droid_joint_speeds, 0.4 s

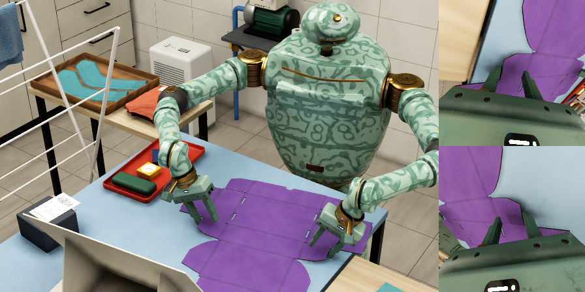R joints 99 34 -87 67 -99 93 1, 624 -170 25, -1 42 -91, 3 -91 -42, 45. L joints 97 34 -83 71 -102 92 9, 620 157 25, 2 -43 -90, 2 -90 43, 46. Torso joints 246. Base. Camera 1926 470 1186, -77 -35 -54, -40 92 -2

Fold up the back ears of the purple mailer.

[-0.16, 0.10, 0.30, -0.04, 0.37, -0.07, -0.17, 0.59, -0.19, 0.12, 0.32, 0.03, 0.35, -0.16, -0.12, 0.59, 0.000, 0.000, 0.000, 0.000]
